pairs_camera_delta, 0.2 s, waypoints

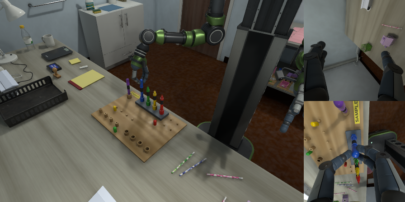R -60 -111 1056, 6 76 64, 71 -49 51, 7, tips 0 -13 145, 12 13 146, -12 11 147. L 369 51 505, -51 84 -19, 31 39 87, 126, tips 0 75 145, 12 -74 147, -12 -74 147. Base. Camera 775, -1 -76 -65

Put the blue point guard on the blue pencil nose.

R: position x=+0 y=+5 z=+5 grip=-7 thumb thumb_x=+0 thumb_y=+7 thumb_z=-3 index index_x=+0 index_y=-4 index_z=-2 middle middle_x=+0 middle_y=-5 middle_z=-2 | L: position x=+0 y=+0 z=+0 | base forward=+0 left=+0 turn_left=+0.0
